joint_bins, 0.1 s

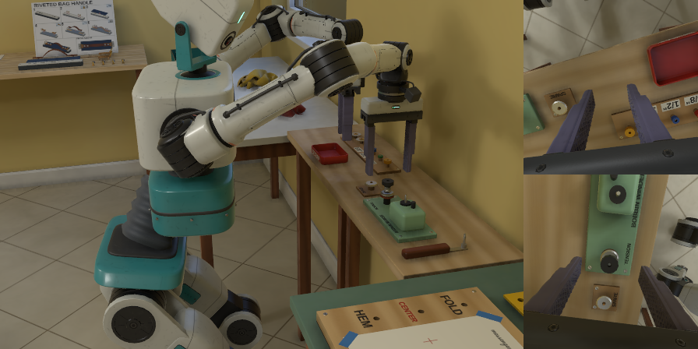R joints 122 13 -116 79 -56 82 139, 494 -59 104, -1 0 -100, -99 -11 1, 80. L joints 120 37 -103 101 114 -91 62, 435 155 122, 0 0 -100, 0 100 0, 46. Torso joints 218. Base. Camera 127 -1373 648, 5 92 -38, 100 -7 -3

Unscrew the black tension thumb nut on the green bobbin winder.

128 128 128 129 128 127 131 159 128 128 128 128 128 128 128 92 128 128 128 128
